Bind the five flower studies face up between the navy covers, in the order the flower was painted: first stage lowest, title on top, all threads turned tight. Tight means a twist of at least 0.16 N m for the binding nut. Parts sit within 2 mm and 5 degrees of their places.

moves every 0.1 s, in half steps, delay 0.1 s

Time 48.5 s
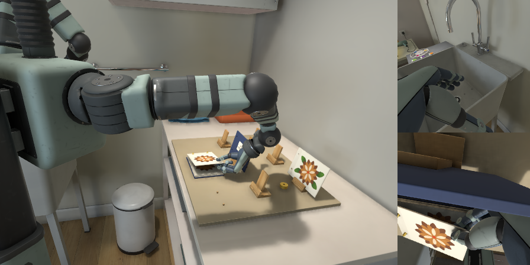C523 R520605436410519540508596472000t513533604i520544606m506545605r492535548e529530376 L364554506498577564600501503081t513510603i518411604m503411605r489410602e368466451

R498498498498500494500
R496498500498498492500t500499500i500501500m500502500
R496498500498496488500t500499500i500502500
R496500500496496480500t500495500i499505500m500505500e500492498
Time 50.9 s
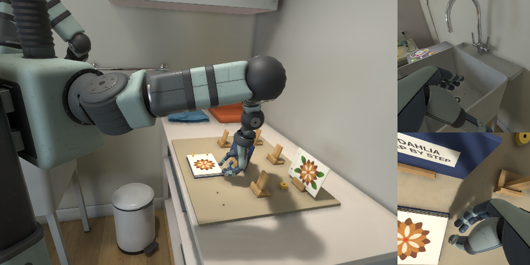C523 R523604427427563527555577467013t513527605i520552605m506552605r492534555e529521367 L364554506498577564600501503081t513510603i518411604m503411605r489410602e368467451

R542452481514496488500e497498456
R564452475520496482500
R580456473524496476500
R587456470526496474500
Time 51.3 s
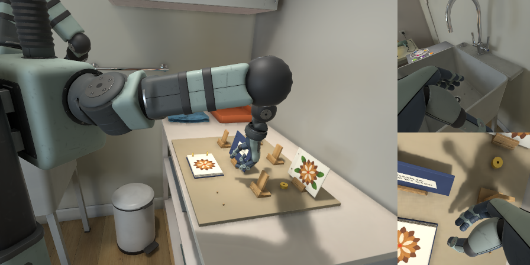C523 R535595423434567533564574478020t513523605i520555605m506556605r492534555e528520357 L364554506498577564600501503081t513510603i518411604m503411605r489410602e368467451

R589458470526496474500
R589460470526496474500
R589460470526496474500
R589462470526494474500
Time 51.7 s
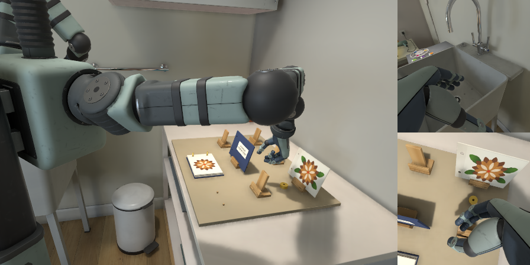C523 R556586417446571545578563493020t513523605i520555605m506556605r492534555e526524344 L364554506498577564600501503081t513510603i518411604m503411605r489410602e368467451

R589466470526494474500
R589474470528496473500
R589482470527496471500
R589492470525496472500
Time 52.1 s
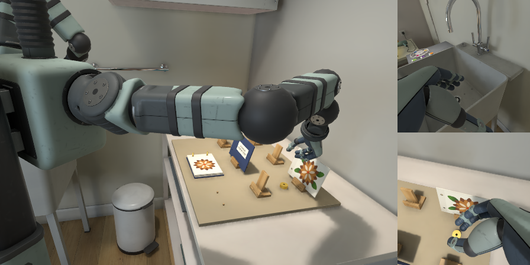C523 R576580412458570558588546508020t513523605i520555605m506556605r492534555e524529337 L364554506498577564600501503081t513510603i518411604m503411605r489410602e368467451

R586500472526496474500
R574510475524498478500
R558514477518498482500
R536514485512498486500
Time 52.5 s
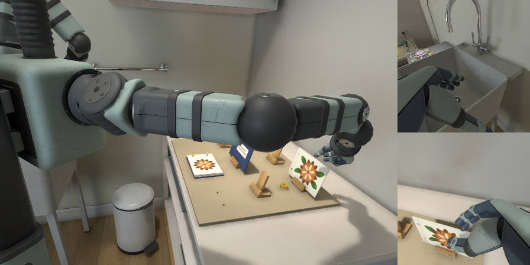C523 R595581406468565569594528517020t513523605i520555605m506556605r492534555e524532337 L364554506498577564600501503081t513510603i518411604m503411605r489410602e368467451

R516508492508500492500
R504502496504500496500
hold
hold
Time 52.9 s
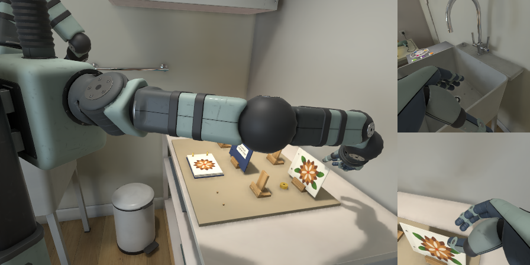C523 R599583405471563572596522520020t513523605i520555605m506556605r492534555e525533337 L364554506498577564600501503081t513510603i518411604m503411605r489410602e368467451

hold
hold
hold
R496496502
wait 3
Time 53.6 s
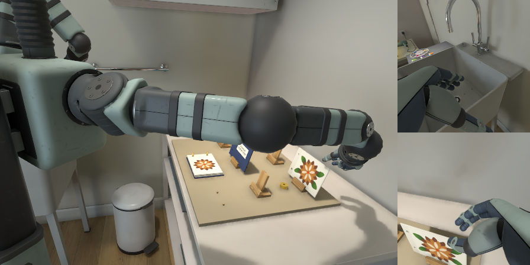C523 R599583405471563572596522519020t513523605i520555605m506556605r492534555e525533338 L364554506498577564600501503081t513510603i518411604m503411605r489410602e368467451

R494502498
R492510498
R490520498
R488528498t500503500m499498500
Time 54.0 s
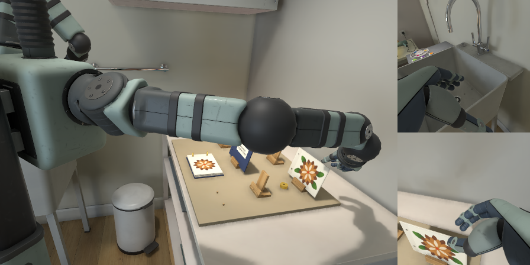C523 R598584405471563572596522519020t513523605i520555605m506556605r492534555e524533337 L364554506498577564600501503081t513510603i518411604m503411605r489410602e368467451

R488532496t500505500i500496500m499495500
R488528496t500506500m500495500
R490520496t500505500i500496500m500495500
R494510498t500505500i500496500m500495500
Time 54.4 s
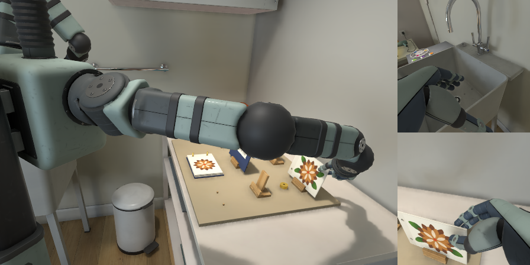C523 R596591405471563572596522520011t513528605i520552605m505551605r492534555e524535336 L364554506498577564600501503081t513510603i518411604m503411605r489410602e368467451

Rt500505500i500496500m500495500
R496498500500500500500t500505500i500496500m500495500
Rt500505500i500496500m500495500
Rt500504500i500496500m500495500
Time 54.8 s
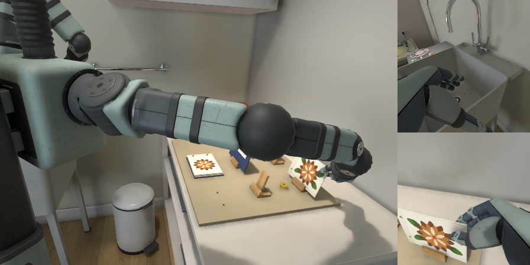C523 R596593405471563572596522519001t513533605i520548605m505546606r492534555e524535336 L364554506498577564600501503081t513510603i518411604m503411605r489410602e368467451

Rt500500499i500495500m500500499
Rt500506498i500499499m500497498
Rt501511496i499498498m500496497r500500499
Rt501515495i499497498m499493497r500500497
